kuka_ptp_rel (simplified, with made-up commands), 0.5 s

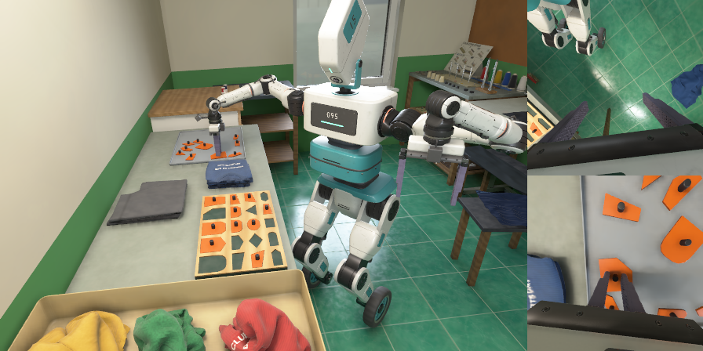R joints 80 116 -93 94 -86 78 24, 194 -662 805, 0 0 -100, -74 -68 0, 27. L joints 162 84 -132 113 -72 115 -129, 320 430 1015, 0 0 -100, -35 94 0, 128. Torso joints 280. Base. Camera 1216 702 1529, -62 -63 -46, -70 72 -4

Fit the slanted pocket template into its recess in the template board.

R: PTP_REL {A1 -0.11, A2 0.13, A3 0.66, A4 0.12, A5 0.07, A6 0.55, A7 0.02}
R: GRIP(6.5)
